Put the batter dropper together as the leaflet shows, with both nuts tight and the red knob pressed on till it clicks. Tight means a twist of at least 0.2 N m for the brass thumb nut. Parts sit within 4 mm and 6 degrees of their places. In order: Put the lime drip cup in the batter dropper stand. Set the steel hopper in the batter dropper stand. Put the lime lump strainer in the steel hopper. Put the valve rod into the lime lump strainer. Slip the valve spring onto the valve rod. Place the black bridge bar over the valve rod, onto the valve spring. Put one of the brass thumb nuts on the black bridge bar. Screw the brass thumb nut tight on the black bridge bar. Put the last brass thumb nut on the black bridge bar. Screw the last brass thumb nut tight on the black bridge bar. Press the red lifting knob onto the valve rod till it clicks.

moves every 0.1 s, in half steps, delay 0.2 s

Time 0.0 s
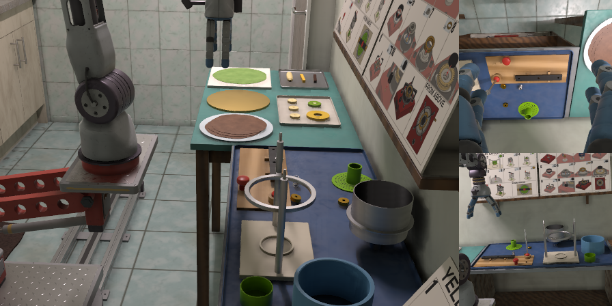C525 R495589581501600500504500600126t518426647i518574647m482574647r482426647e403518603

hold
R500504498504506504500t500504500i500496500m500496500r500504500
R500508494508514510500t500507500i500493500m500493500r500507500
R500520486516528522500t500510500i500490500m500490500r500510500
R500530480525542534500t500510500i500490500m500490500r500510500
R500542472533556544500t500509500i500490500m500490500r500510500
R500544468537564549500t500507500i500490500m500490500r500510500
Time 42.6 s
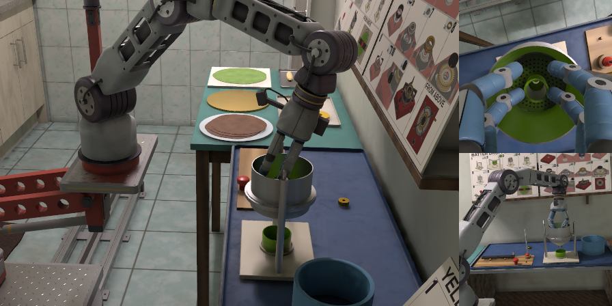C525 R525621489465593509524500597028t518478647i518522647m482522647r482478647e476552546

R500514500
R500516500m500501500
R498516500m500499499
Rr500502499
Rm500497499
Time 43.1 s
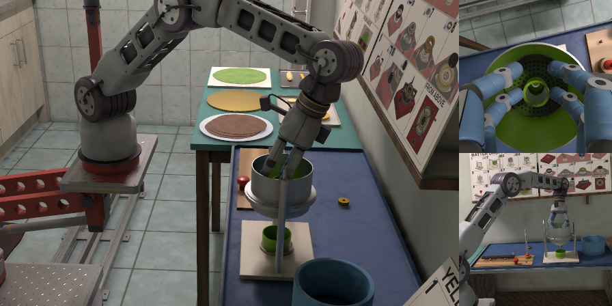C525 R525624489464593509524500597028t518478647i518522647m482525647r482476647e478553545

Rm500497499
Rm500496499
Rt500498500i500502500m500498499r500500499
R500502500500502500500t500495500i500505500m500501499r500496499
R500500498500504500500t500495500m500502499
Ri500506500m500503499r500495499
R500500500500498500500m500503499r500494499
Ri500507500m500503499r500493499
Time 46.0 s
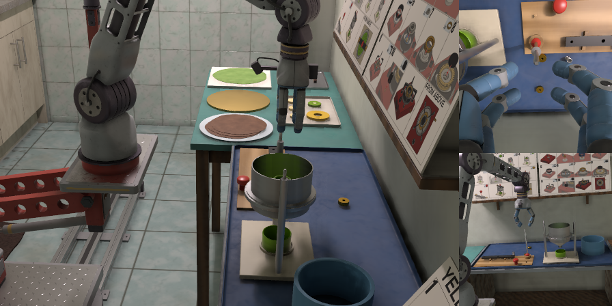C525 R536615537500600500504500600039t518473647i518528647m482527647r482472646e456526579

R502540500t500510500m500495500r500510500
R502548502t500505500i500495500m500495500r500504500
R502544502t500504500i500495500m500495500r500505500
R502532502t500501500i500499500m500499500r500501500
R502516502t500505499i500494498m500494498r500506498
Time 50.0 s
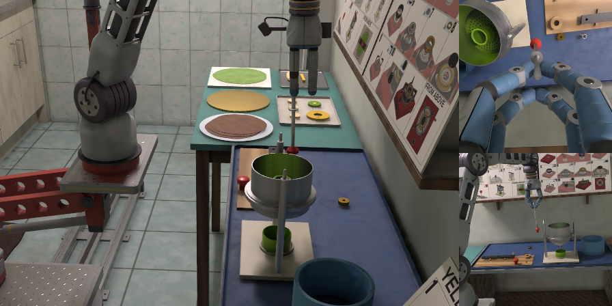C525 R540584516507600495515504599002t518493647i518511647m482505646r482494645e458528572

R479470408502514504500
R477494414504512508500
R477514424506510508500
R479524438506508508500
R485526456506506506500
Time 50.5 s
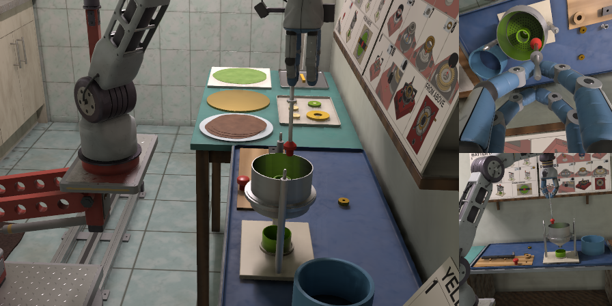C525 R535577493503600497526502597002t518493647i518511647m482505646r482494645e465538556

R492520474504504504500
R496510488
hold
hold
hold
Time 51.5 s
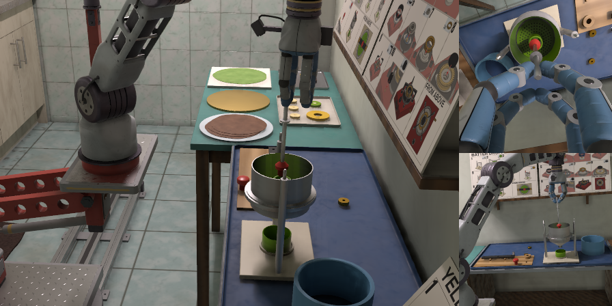C525 R533585487500600500529500596002t518493647i518511647m482505646r482494645e467541551

R502522502
R502520502
R502518502
R500512500
hold
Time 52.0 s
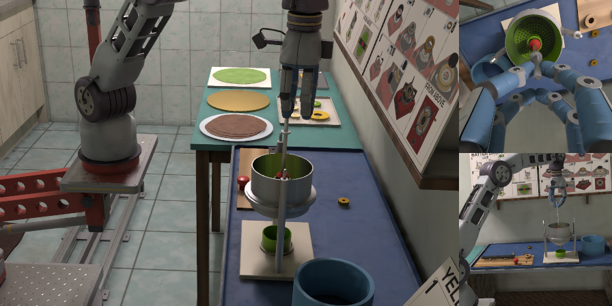C525 R534590488500600500529500596002t518493647i518511647m482505646r482494645e466541552

hold
hold
R500512500
R498526498
R498540498
R498546498
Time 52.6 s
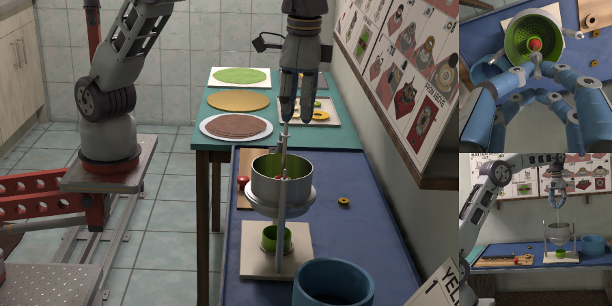C525 R534592488500600500529500596002t518493647i518511647m482505646r482494645e466540553

R500546500
R500538500
R500530500
R498526500
R500520500
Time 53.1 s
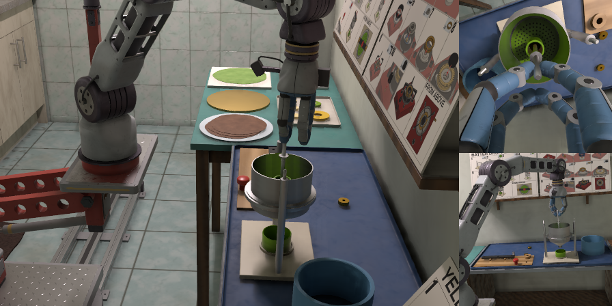C525 R533603487500600500529500596002t518493647i518511647m482505646r482494645e465540553

R500514500
hold
R500502500
hold
hold
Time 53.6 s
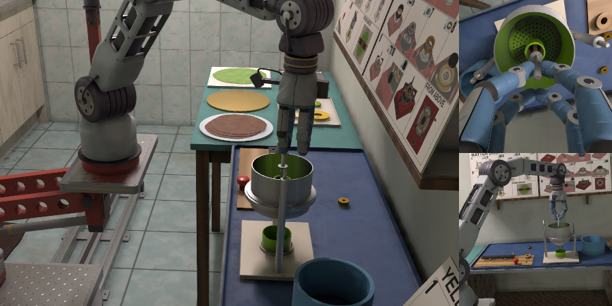C525 R533607487500600500529500596002t518493647i518511647m482505646r482494645e465540553

R500510500
R500520500
R500516500
hold
R500500500
Rt500512494i500480490
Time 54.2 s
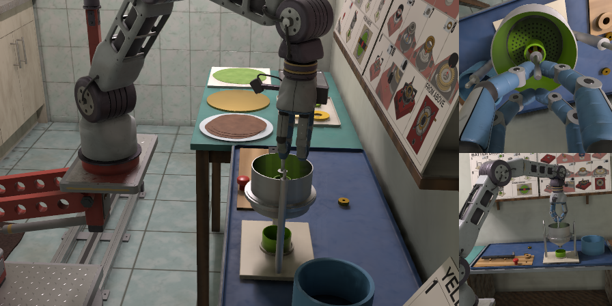C525 R533610487500600500529500596002t518493647i518511647m482505646r482494645e466540553

Rt500509496i500484493m500489495r500511495
R500500500500498500500t500503499i500495498m500496499r500504499
R500500500500496500500t500499500i500501500m500501500r500499500
R500500500500500500500
Ri500501500
R500500500500502500500t500499500m500501500r500499500
R500498500t500497500i500503500m500503500r500497500
R500486500t500492499i500506499m500507500r500493500
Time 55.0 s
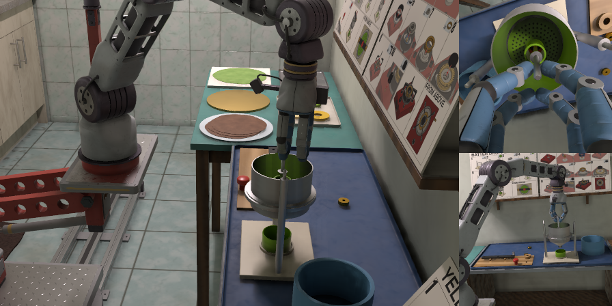C525 R533610487500600500528500596007t518491647i518514648m482507646r482492646e466540553

R500468502t500490499i500508499m500510500r500489500
R506444512t500490499i500509499m500512500r500487500
R514434528500496500500t500492500i500508500m500511501r500489501
R529464560500490502500i500504500r500494501
R541510589500486504500i500501500
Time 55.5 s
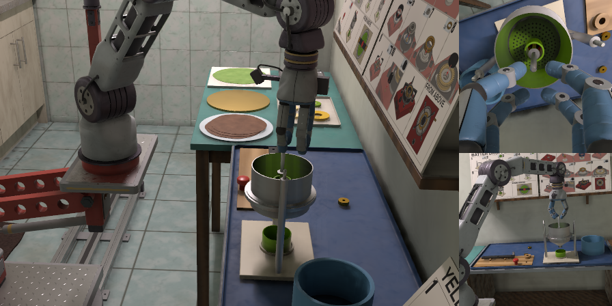C525 R534602489500600500528500596026t518480646i518522647m482518646r482480646e466539554

R544550601498484504500m500502500
R535566597500482502500
R529576594500482500500
R525582592502484500500
R519582592502486500500
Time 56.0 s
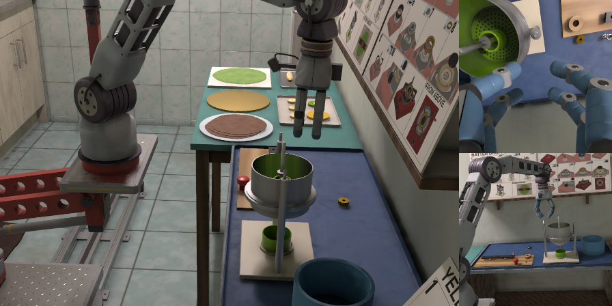C525 R544609511498600499515501599032t518476647i518525647m482523647r482476647e468535566

R515584590502486500500
R511584592500484500500
R509584592502484498500
R507582594502484498500
R505582592502486498500
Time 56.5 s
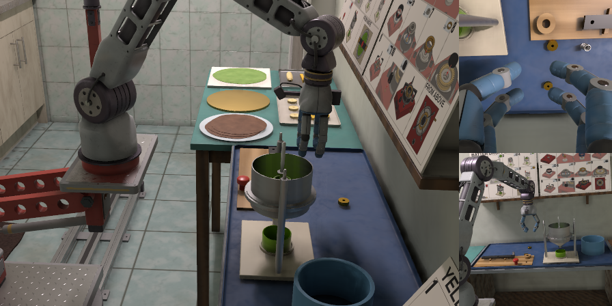C525 R548631536498600499501501600032t518476647i518525647m482524647r482476647e471534574

R505580588500486498500
R505572578500488498500
R503552560502490498500
R501532538502494498500
R500514518
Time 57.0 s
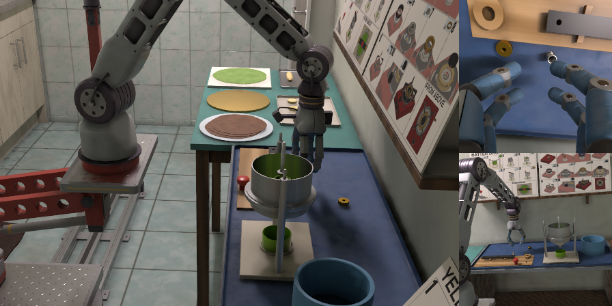C525 R550652558499600499489501599032t518476647i518525647m482524647r482476647e476536581

hold
hold
hold
R500508498t500503500i500496500m500497500r500503500
R500518498t500503499i500496499m500496499r500504499
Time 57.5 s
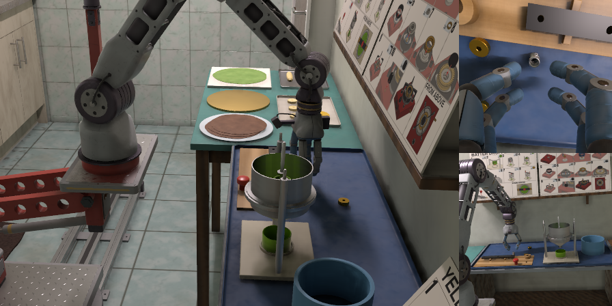C525 R550655561500600500487500599032t518476647i518525647m482524647r482476647e477536582

R500526500t500507498i500491497m500491497r500509497
R500528500t500501500i500498500m500499500r500501500
R502526500t500502500i500496500m500497500r500503500
R502522500t500498501i500502502m500503502r500497502
R500512500i500502501m500502501r500498501
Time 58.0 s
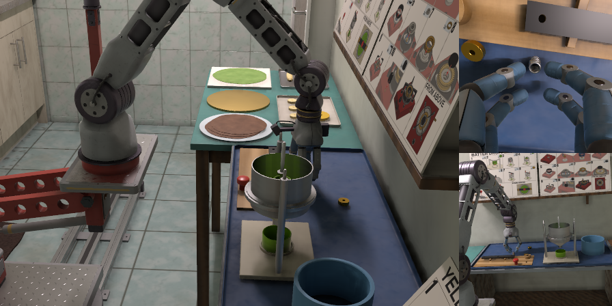C525 R550661561500600500487500599021t518481646i518518646m482518646r482482646e480538581

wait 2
R500500500
Rt500501500i500498500m500498500r500502500
Rt500505500i500495500m500495500r500505500
Ri500495500
Rt500505500i500495500m500495500r500505500
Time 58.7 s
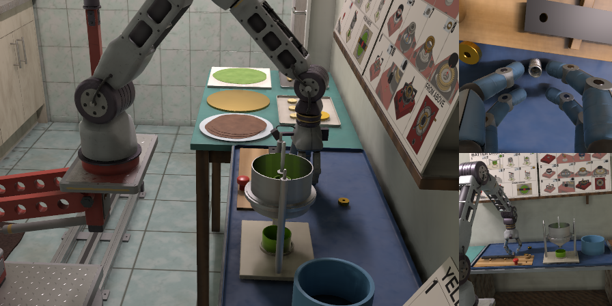C525 R550662561500600500487500599021t518481646i518519647m482519647r482481647e481539581

Rt500504500i500495500m500495500r500505500
Rt500503499i500494498m500495498r500505498
Rt500507497i500489495m500490496r500510496
Rt500511495i500483492m500485493r500515493
Ri500485494m500488495r500512495
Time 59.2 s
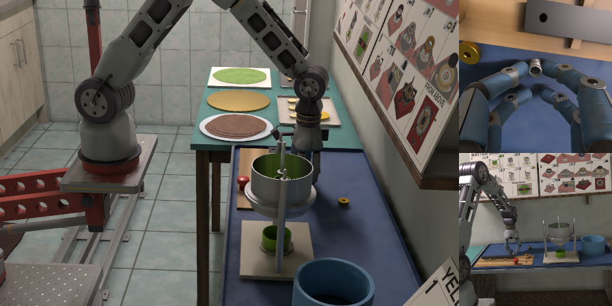C525 R550662561500600500487500599011t518486646i518513646m482510645r482490645e481539581

Rt500511495i500485494m500491496r500509496
R500498500
R500486500t500511496
R500470498
R500450494
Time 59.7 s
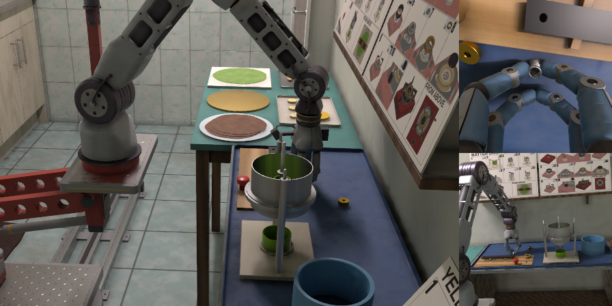C525 R550661561500600500487500599010t518487646i518513646m482506643r482494643e480539581

R502438486500498500500
R500440476
R500454468
R500474476
R500492490500500502500
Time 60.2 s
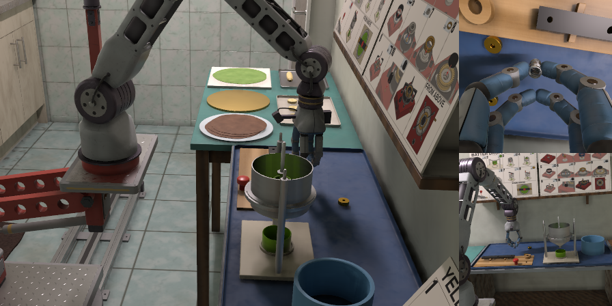C525 R550647557500600500486500599009t518487646i518513646m482506643r482494643e474535581

hold
hold
R500490488
R500478472500498500500
R497458446500498502500
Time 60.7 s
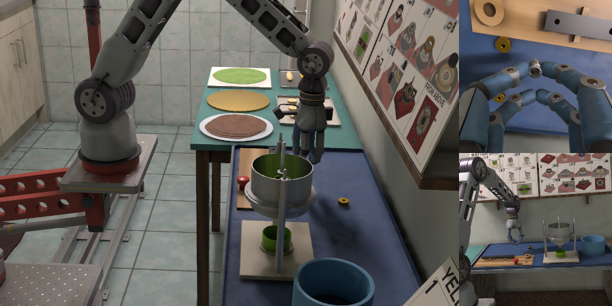C525 R550645554500600500486500599009t518487646i518513646m482506643r482494643e474535580

R495442424500498502500
R493430408500496502500
R492424402
R490422400500496502500
R488422402500496500500
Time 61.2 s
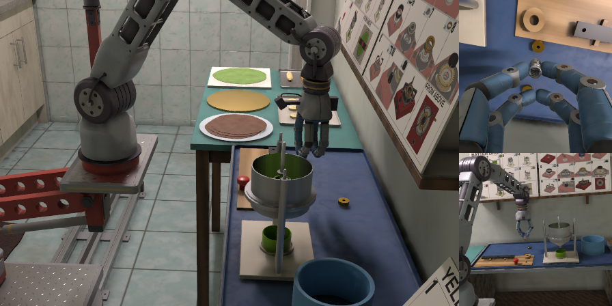C525 R549630535498600500483499599009t518487646i518513646m482506643r482494643e470534573

R484424402500496500500
R481424402498496500500
R477424402498496498500
R471426404
R465434409500498498500
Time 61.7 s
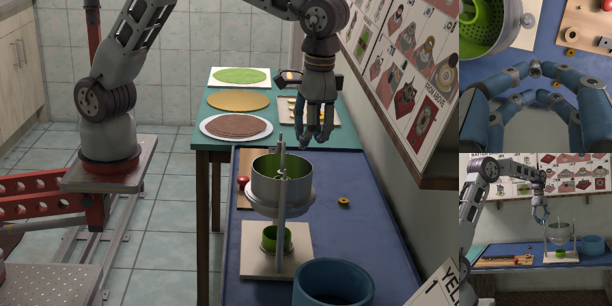C525 R544610509499600500480500598009t518487646i518513646m482506643r482494643e468537563

R463444417500496498500
R467460436
R477478460
R490490482
hold
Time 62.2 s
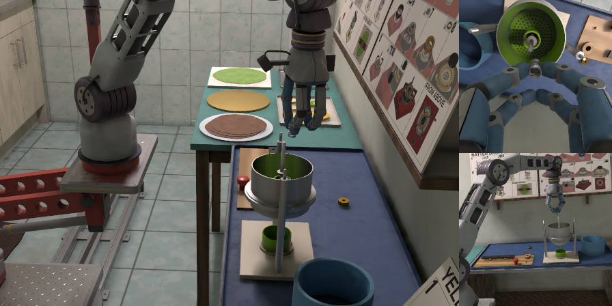C525 R535597490501600500478500597009t518487646i518513646m482506643r482494643e466540554

hold
hold
R494506500
R490510500
R488514498
R490518500
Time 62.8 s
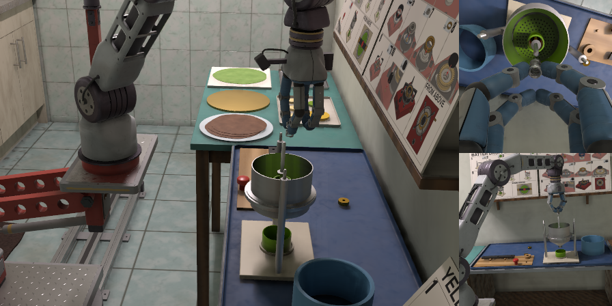C525 R534597490500600500478500597009t518487646i518513646m482506643r482494643e465539554

R494520500
R498524500
R500538500
R500550500
R500552500
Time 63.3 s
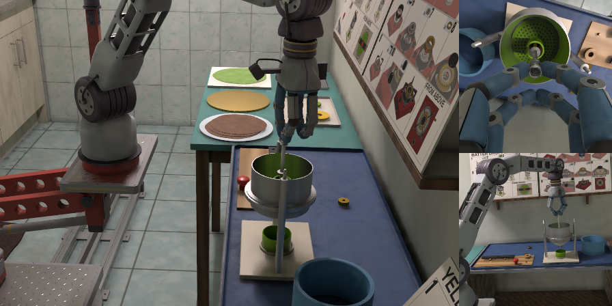C525 R533603489500600500478500597009t518487646i518513646m482506643r482494643e464538554

R500546500
R500536500
R500526500
R500512500
hold
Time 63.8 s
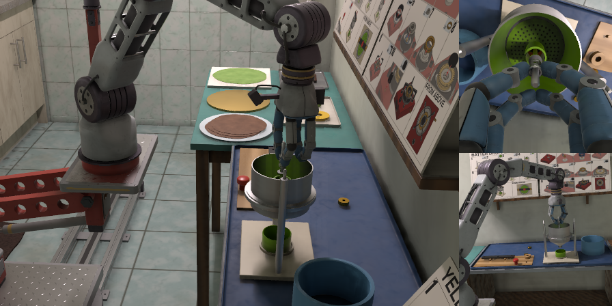C525 R533615489500600500478500597009t518487646i518513646m482506643r482494643e465539554

hold
hold
R500500500500496500500t500506498i500493498m500496499r500504499
Rt500501500i500499500m500499500r500501500
Rt500499500i500501500m500501500r500499500
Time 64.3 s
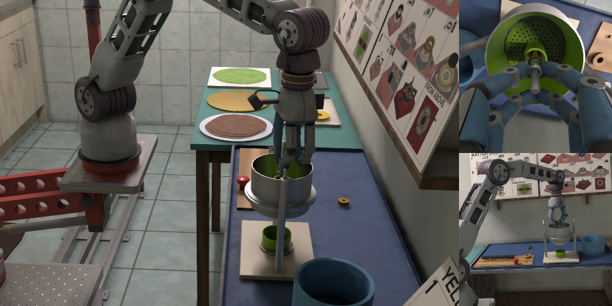C525 R533615489500600500476500597010t518487646i518513646m482506644r482494644e465539554

R500500500500502500500
Rt500499499i500500499m500501499r500499499
R500498500500502500500t500499500i500501500m500501500r500499500
R500486500t500495500i500505500m500505500r500495500
R500468500t500491500i500509500m500512502r500488502
